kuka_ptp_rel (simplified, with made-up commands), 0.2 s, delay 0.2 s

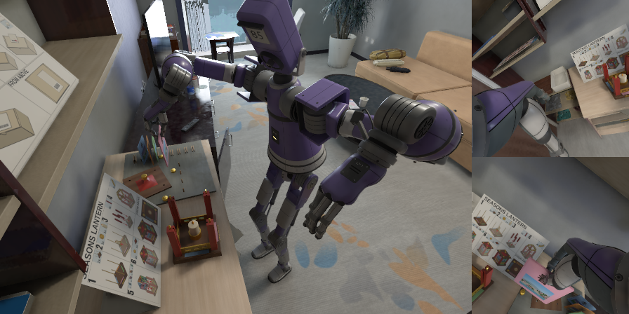R joints 118 41 -87 111 69 -93 83, 488 -124 378, 1 2 -100, 97 -26 0, 0, tips 15 41 124, 21 56 125, 3 55 125, -10 40 66. L joints 86 107 -39 103 103 -86 2, 300 500 463, 0 0 -100, -100 0 0, 96, tips 15 12 123, 21 -106 124, 4 -106 125, -13 -107 122. Torso joints 519. Base. Camera 626 695 893, -37 -68 -63, -86 51 -4

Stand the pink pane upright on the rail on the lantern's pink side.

R: PTP_REL {A1 0.53, A2 -8.12, A3 0.47, A4 -3.08, A5 0.93, A6 -2.54, A7 4.98}
L: PTP_REL {A1 -0.07, A2 0.00, A3 -0.18, A4 0.08, A5 -0.05, A6 0.12, A7 0.03}
